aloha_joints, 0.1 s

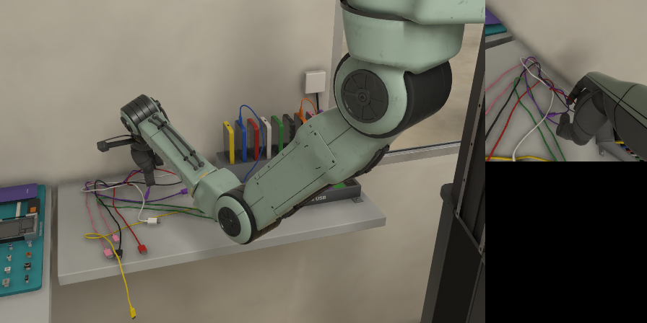R joints 48 34 78 -23 -82 24, 494 -559 909, -13 -3 -99, 22 -98 0, 11, tips 22 35 128, 23 78 130, 8 52 88, -13 48 79. Torso joints 645. Camera 285 672 1612, -2 -88 -47, -100 2 -1
[0.830, 0.599, 1.359, -0.409, -1.432, 0.421, 0.10, 0.022, 0.035, 0.128, 0.023, 0.078, 0.130, 0.008, 0.052, 0.088, -0.013, 0.048, 0.079, 0.645]

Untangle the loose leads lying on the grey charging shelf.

[0.837, 0.609, 1.382, -0.408, -1.467, 0.463, 0.09, 0.022, 0.037, 0.128, 0.024, 0.077, 0.130, 0.008, 0.053, 0.090, -0.013, 0.048, 0.080, 0.645]
